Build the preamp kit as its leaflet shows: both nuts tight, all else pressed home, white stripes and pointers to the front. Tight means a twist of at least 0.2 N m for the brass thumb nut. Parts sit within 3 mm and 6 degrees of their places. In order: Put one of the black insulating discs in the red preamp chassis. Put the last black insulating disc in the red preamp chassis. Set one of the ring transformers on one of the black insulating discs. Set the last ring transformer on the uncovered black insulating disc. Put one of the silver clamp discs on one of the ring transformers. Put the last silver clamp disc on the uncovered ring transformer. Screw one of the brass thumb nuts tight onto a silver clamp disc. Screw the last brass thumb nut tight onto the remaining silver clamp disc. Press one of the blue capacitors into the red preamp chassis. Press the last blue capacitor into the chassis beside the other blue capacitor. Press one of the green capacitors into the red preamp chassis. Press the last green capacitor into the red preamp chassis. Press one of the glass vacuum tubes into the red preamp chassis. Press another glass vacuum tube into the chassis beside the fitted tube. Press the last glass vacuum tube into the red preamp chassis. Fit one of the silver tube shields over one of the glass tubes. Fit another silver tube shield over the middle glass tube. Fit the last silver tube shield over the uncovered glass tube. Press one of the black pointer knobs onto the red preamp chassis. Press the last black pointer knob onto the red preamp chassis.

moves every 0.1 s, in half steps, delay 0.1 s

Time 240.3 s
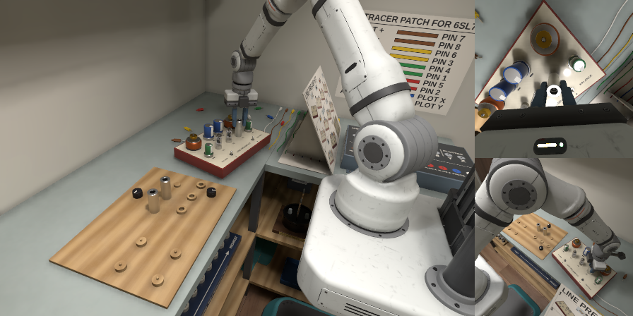C532 R509611493500600501597500525027e543491432

hold
hold
R500504500
R500498500
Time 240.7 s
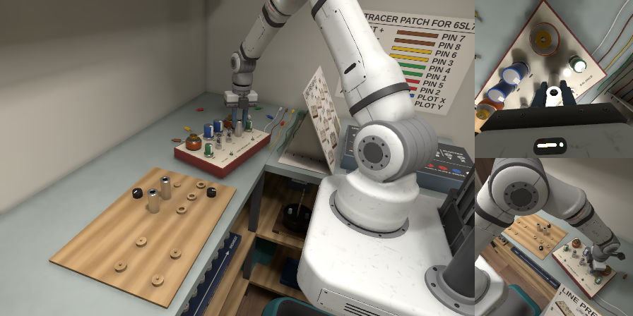C532 R509612493500600500597500525026e543492432

R500496500
hold
hold
R500496500500500500511
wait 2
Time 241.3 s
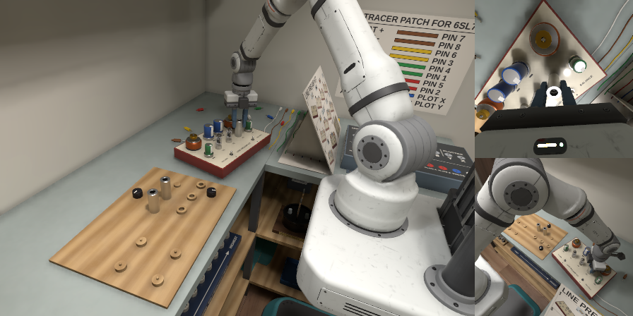C532 R509612493500600500597500525026e543492432

R501498499
hold
hold
R500482500
R499464499
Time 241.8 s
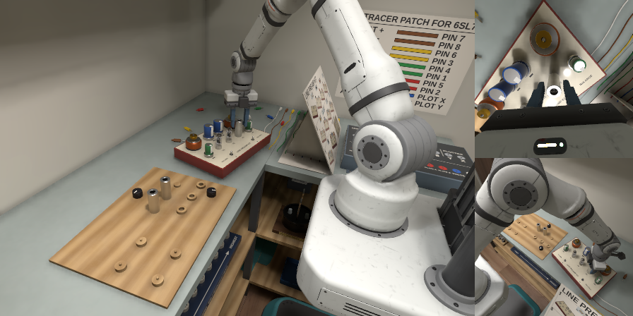C532 R509612493500600500597500525037e543491432

R495458490
R488466478
R471476452
R455482427
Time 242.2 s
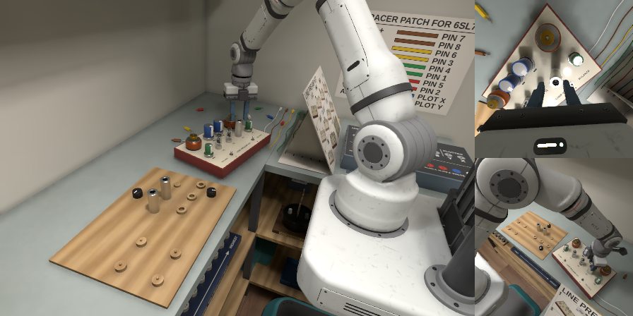C532 R508604491500600500597500525037e544487428

R449488413
R447494409
R447498409
R446498408
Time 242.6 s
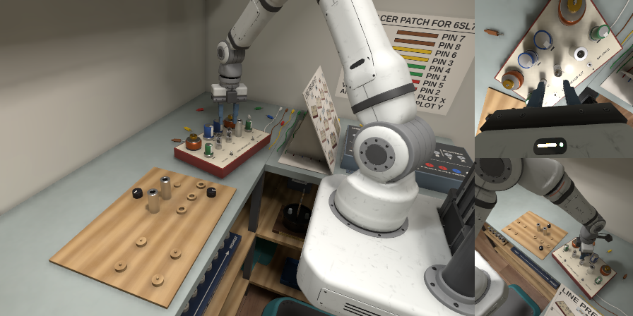C532 R497601473500600501597500525037e540482417

R446500408
R446502408
R447504409
R446504411
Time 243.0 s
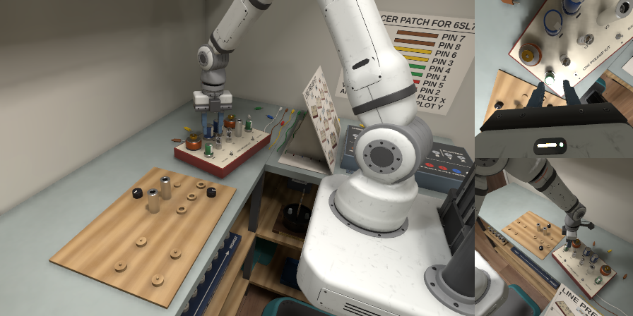C532 R485602453500600501597500525037e535479408

R446506411
R444508409
R446510408
R447512409
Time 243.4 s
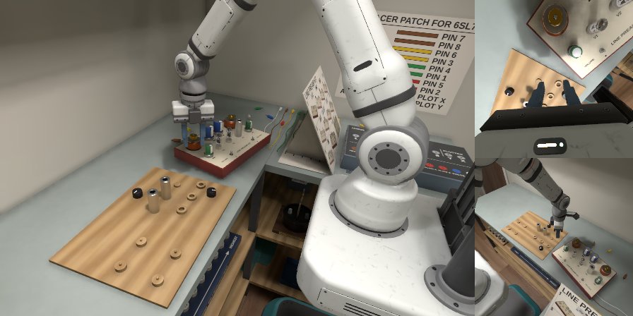C532 R473603434500600501597500525037e529479399

R447516412
R450518418
R461522435
R475522459
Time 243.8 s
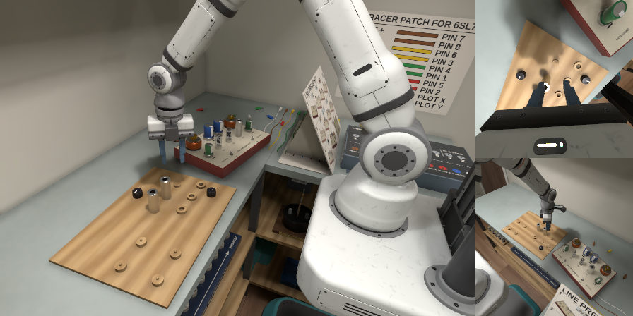C532 R461606414500600501597500525037e522481390

R488512481
R497504494
hold
hold
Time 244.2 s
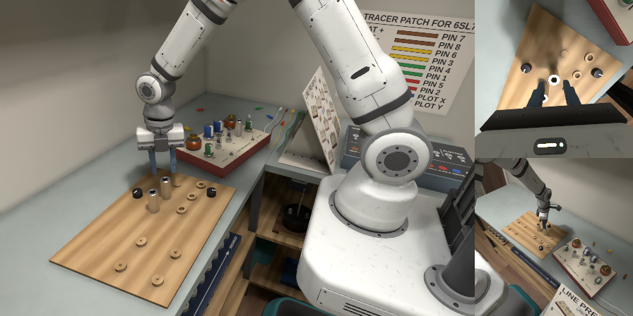C532 R458609409500600500597500525037e518483388

R500514500
R500532500500498500500
R500542500
R501542501
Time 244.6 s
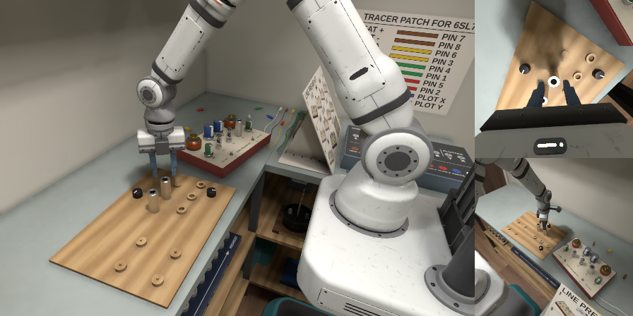C532 R458613409500600500597500526037e517485389

R501534501
R501524501
R500510500
hold
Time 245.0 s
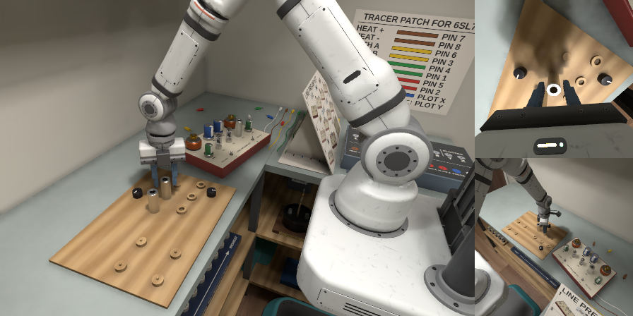C532 R458620409500600500597500526037e512489390

R501500499500500500481
hold
hold
hold
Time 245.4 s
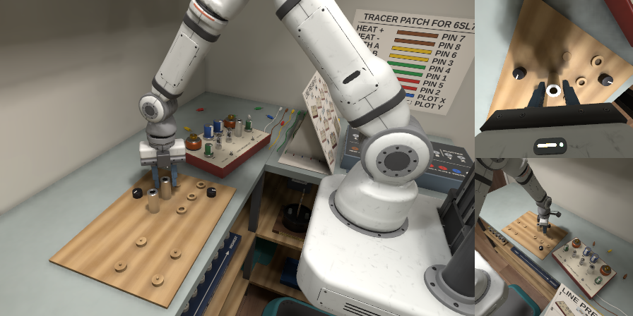C532 R458621409500600500597500526030e512489390

hold
hold
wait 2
R502482504
R508462512
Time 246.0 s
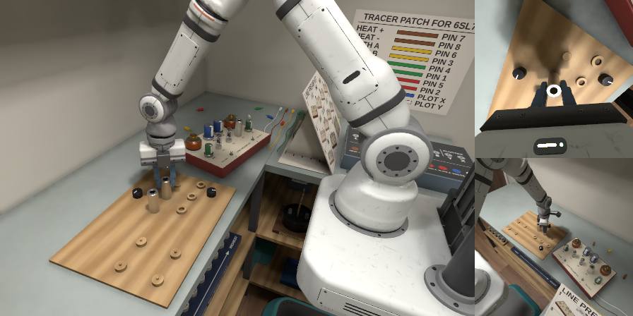C532 R458621409500600500597500526026e512489390

R523450537
R536448562
R545448578
R550450585
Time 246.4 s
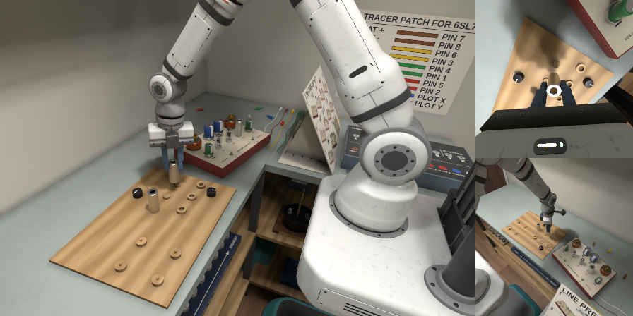C532 R464610419499600500597501526026e520483393

R551452587500502500500
R553456588
R551458589
R553462591501500499500
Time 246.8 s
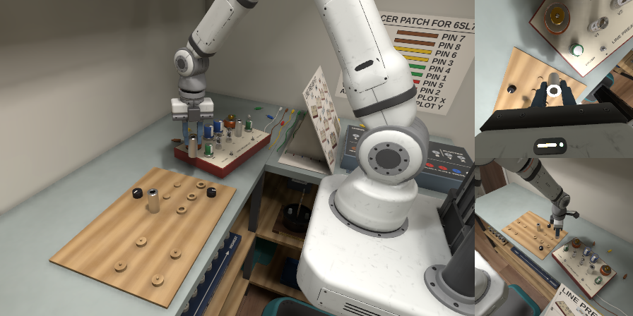C532 R475600438499600499597501525026e531478399

R554464592
R554466592
R553470594
R554476592
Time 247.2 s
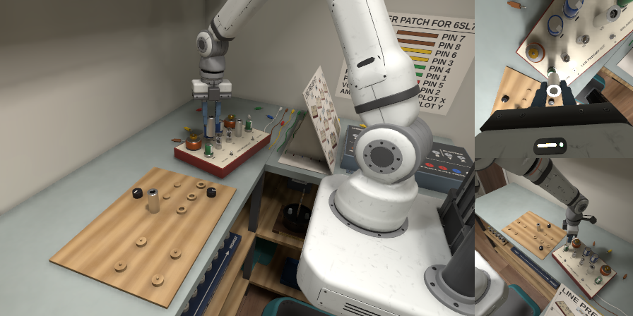C532 R487592458499600500597501525026e539476406

R554486592
R551496589
R537514566
R522526539501502499500
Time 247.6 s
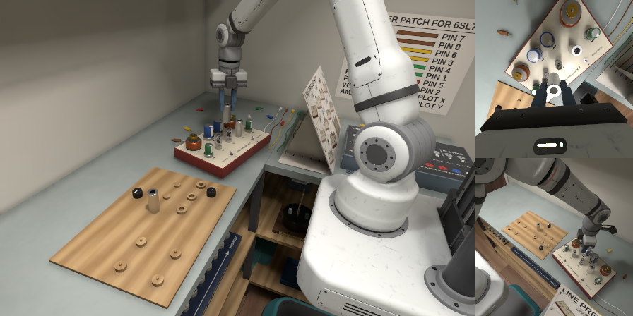C532 R499590477500600500597501525026e544478414

R509520514
hold
R501500499
hold
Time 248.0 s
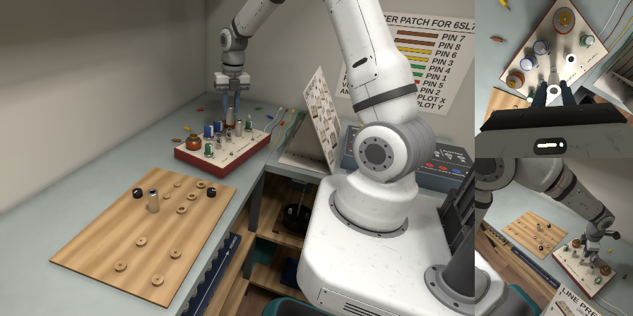C532 R501593480500600500597500524026e544481418

R500504500
R499516499
R500532497
R501544499
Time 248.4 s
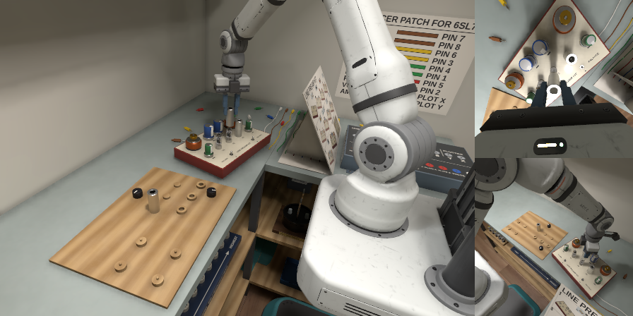C532 R501596480500600500597500524026e543481419

R500546500
R500544500
R500540500
R500532500
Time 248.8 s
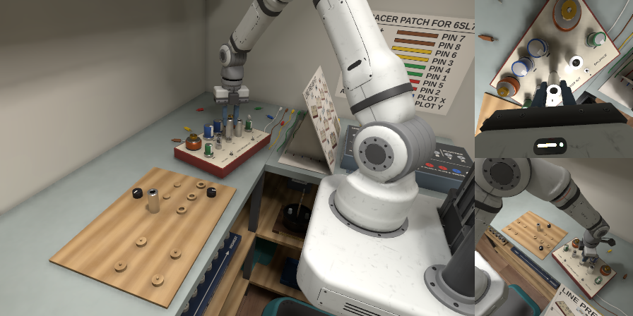C532 R500606480500600500597500524026e541485422

R500520500
R501510499
hold
R500500500
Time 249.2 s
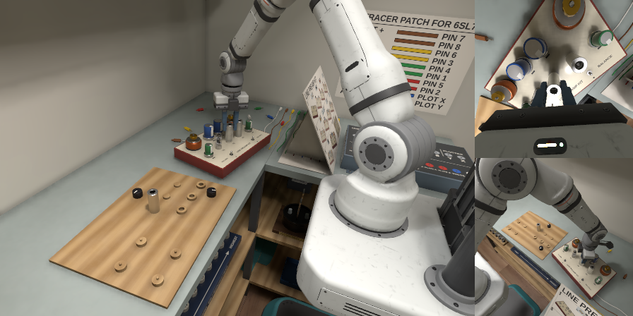C532 R501610480500600500597500524026e539487424

hold
R500500500
R500508500
R500516500
R500520500
R500522500
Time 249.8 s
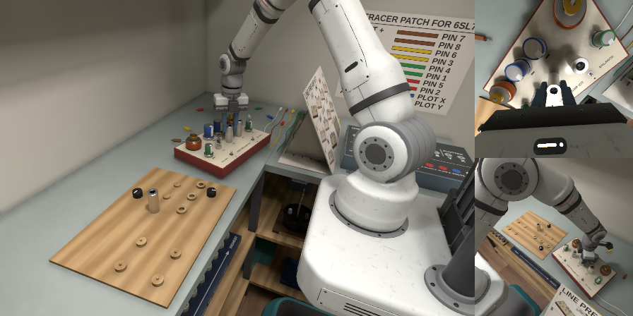C532 R500611480500600500597500524026e539488425

R500522500
hold
hold
R501504499
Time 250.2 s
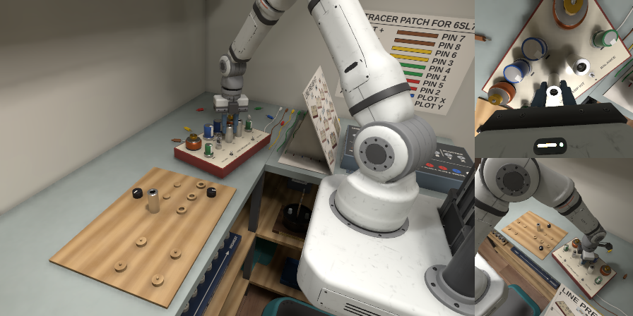C532 R500612480500600500597500525027e538488426

R501498499
R501496499
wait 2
R501496499500500500511
hold
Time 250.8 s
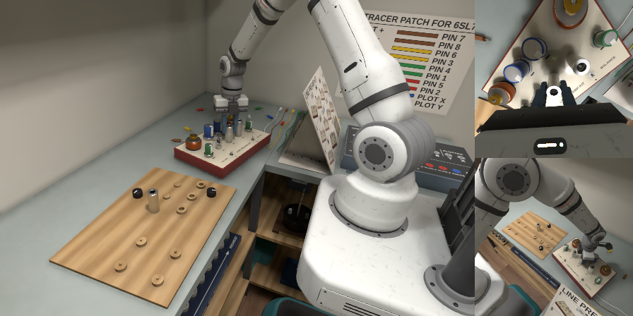C532 R500612480500600500597500525027e538488425

hold
hold
hold
hold
hold
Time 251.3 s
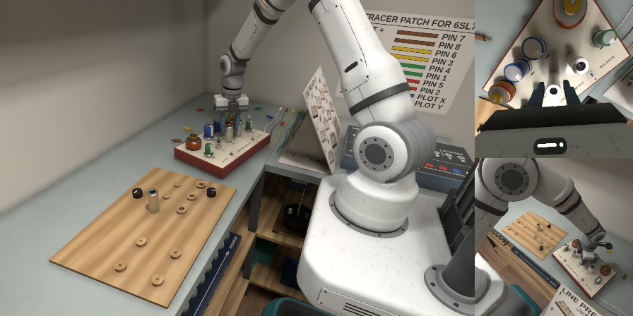C532 R501612480500600500597500525038e539488425

hold
R500480500
R499462499
R495458490
R488468478
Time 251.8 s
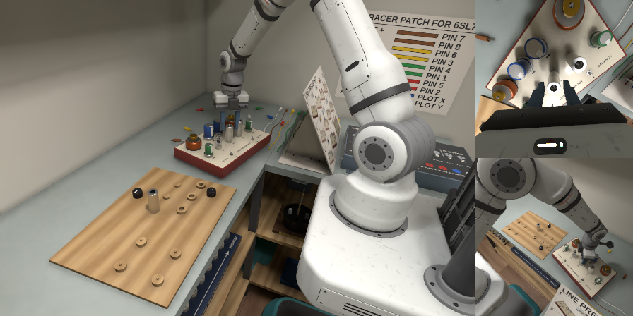C532 R500608480500600500597500525038e540486423

R473476452
R461484427
R453488412
R450494406
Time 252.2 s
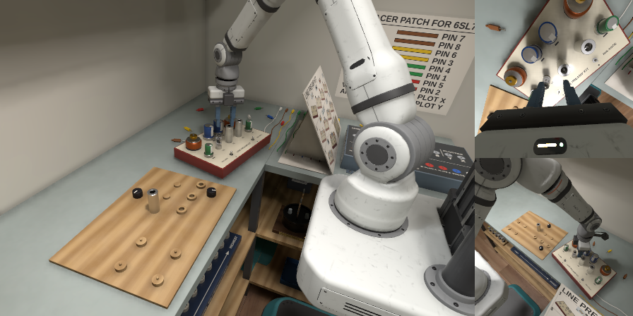C532 R495602470500600501597500525038e539482416

R450498406
R450498406497502500500
R450500406
R450502406
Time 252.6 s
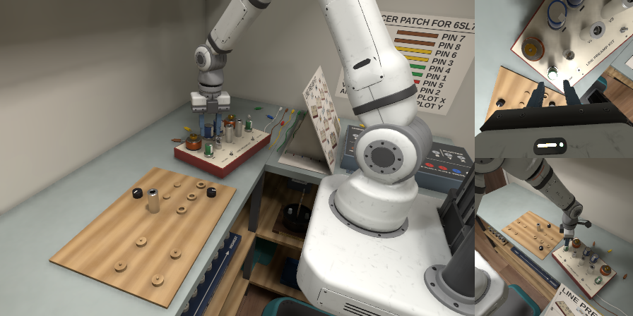C532 R484601450500600500597500524038e535478406

R450504406
R450506406
R450506406500500500500
R450508409
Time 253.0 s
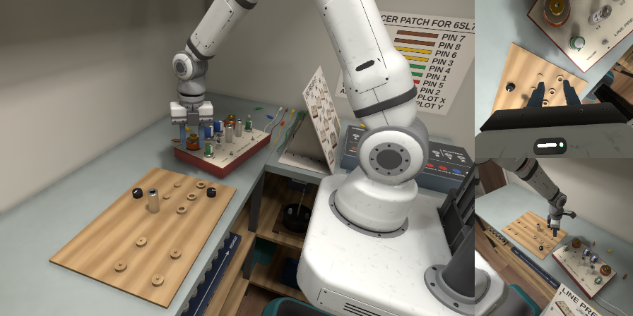C532 R472602429500600500597500524038e530478396

R450510409
R450512409499502501500
R451516408
R453518415
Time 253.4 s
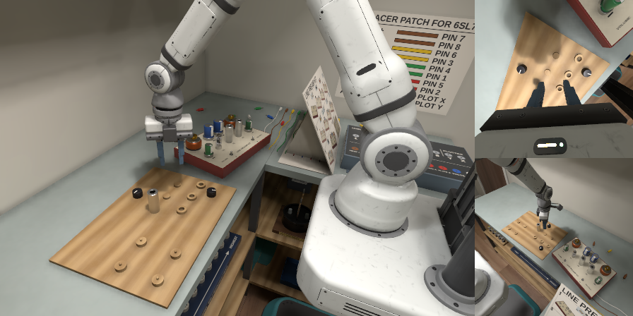C532 R461604409500600500597500523038e523480387

R463520434
R477522457
R491514481
hold
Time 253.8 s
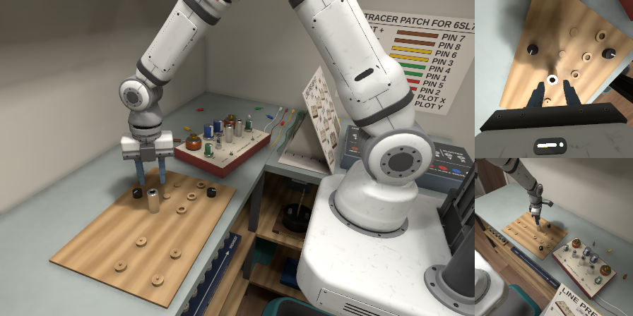C532 R453609394500600500597500523038e517483381

hold
R500498500
R500502500
R500516503
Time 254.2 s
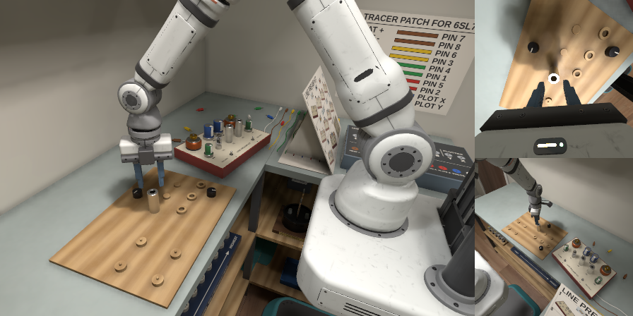C532 R453609394500600500597500523038e516484381

R500530506
R500540506
R500542503
R500534500
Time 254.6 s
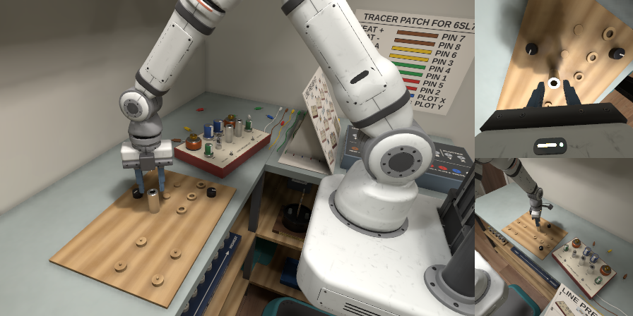C532 R453615394500600500597500523038e513486382

R500524500
hold
hold
R500500500
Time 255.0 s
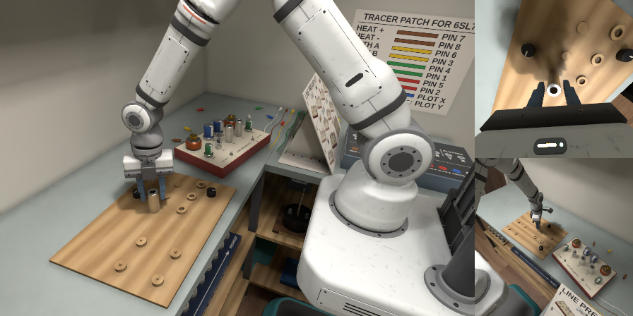C532 R453621395500600500597500523038e510489383

R500500500500500500481
hold
hold
hold
hold
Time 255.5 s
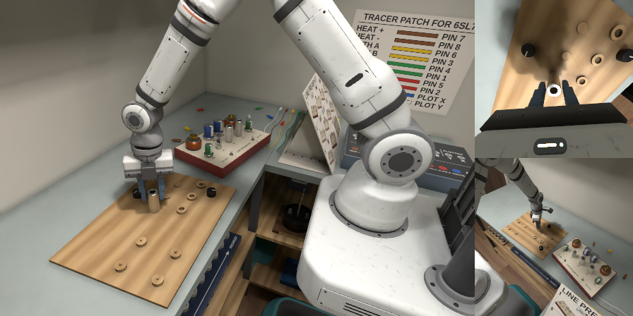C532 R453621395500600500597500523029e510489383

hold
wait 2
R503484503500500500490
R508466512
R520456537
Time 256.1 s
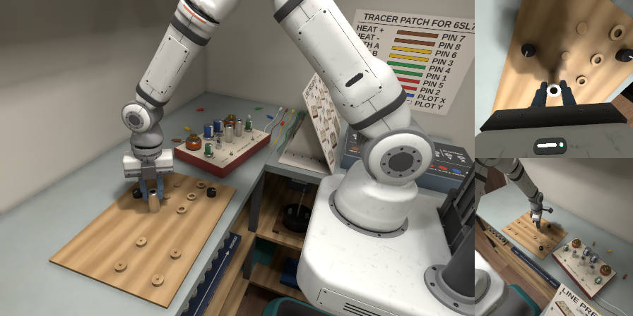C532 R453620395500600500597500523026e511489383

R533454562
R541454580
R544458586501502499500
R547462588
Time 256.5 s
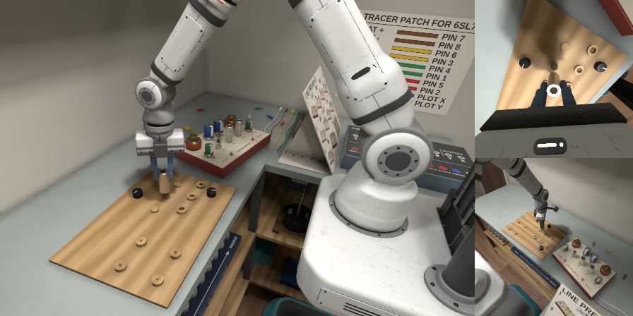C532 R459610407499600499597501523026e519482388

R548464590
R548464590
R547466591500502500500
R547470591
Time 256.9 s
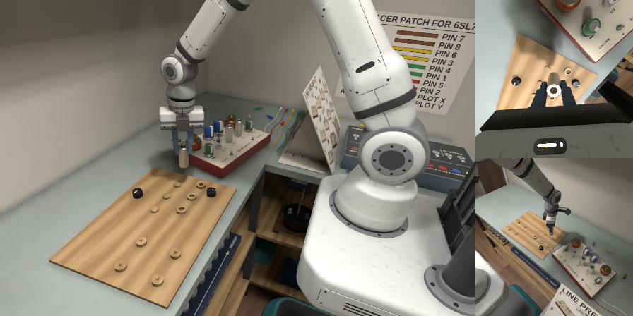C532 R470602426500600500598500522026e529478395

R549472592
R549472592
R549474592
R549480592501502499500
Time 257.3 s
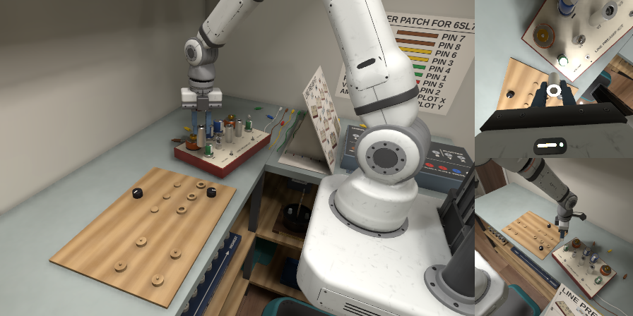C532 R481595446499600499598501521026e536476402

R546484590
R535496569
R525506544
R512508522
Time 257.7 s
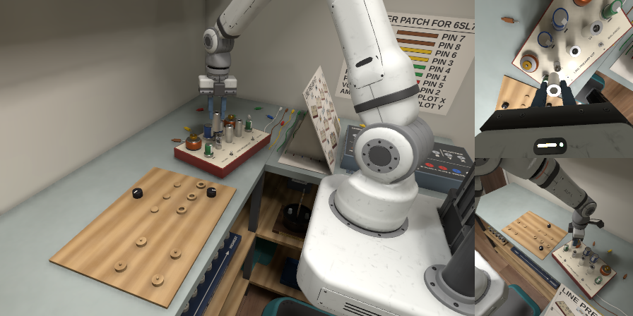C532 R490592464500600500598500520026e541478410

hold
hold
hold
hold
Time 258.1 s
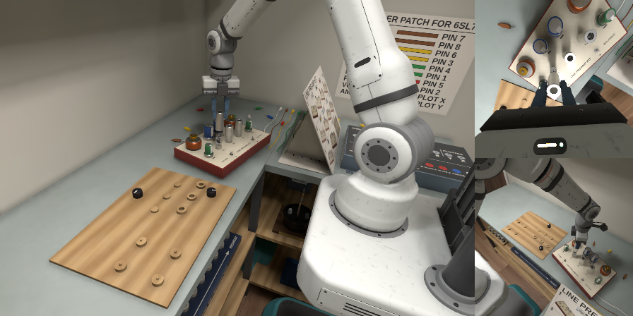C532 R492593467500600500598500520026e541478412

R499516499
R499534499
R499546499
R500546500
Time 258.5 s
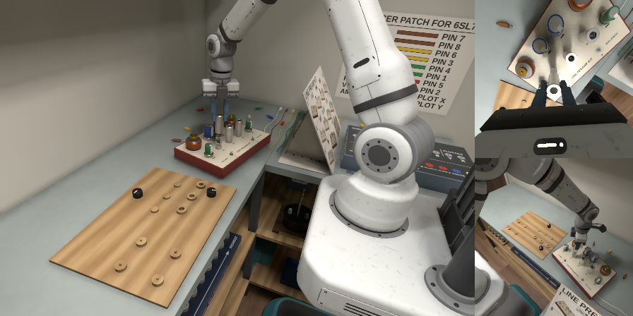C532 R492597467500600500598500520026e539480413

R501544499
R501542499
R500532500
R500520500
